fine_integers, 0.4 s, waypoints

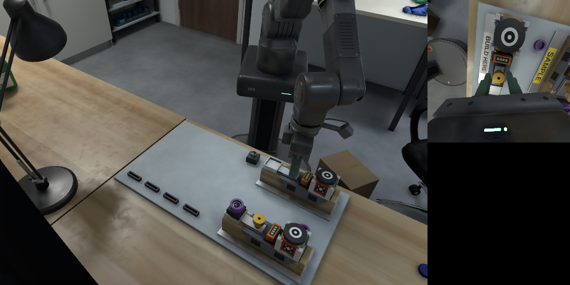R 594 91 856, 0 0 -100, 100 -9 0, 35. Base. Camera 1187 1 1425, -74 -15 -66, -22 98 2
59412,9054,85641,-23174,-21187,-5,3530,0,0,0

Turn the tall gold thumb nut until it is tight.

59499,9047,85709,-11409,-29237,29,3530,-1,-4,1
